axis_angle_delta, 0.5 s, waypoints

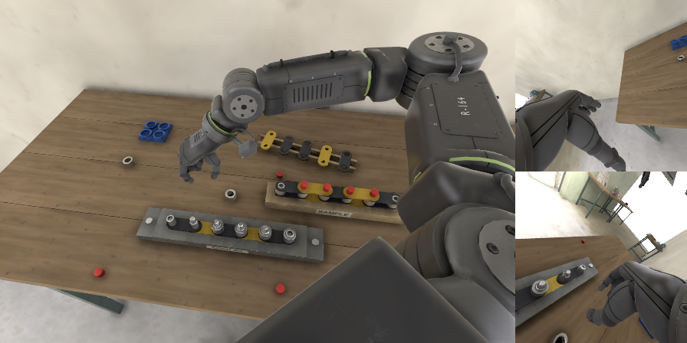R 443 -114 110, 0 0 -100, 35 94 0, 21, tips 13 16 104, 13 63 105, 5 37 62, -9 34 55, -18 33 50. L 475 401 302, 0 0 -100, -100 0 0, 81, tips 13 10 103, 18 -89 104, 3 -90 105, -11 -90 102, -24 -88 86. Base. Head -33 51. Camera 117 -40 522, 52 -34 -78, -54 -84 0

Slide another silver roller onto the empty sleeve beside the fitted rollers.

right position: -1.0 -5.3 -6.7; rotation: 0.01 0.02 1.00 10.7; gripper: 2.1; thumb: 0.0 0.0 0.0; middle: 0.0 0.0 0.0; ring: 0.0 0.0 0.0; little: 0.0 0.0 0.0
left position: 0.0 0.0 0.0
base: 0.0 0.0 0.0
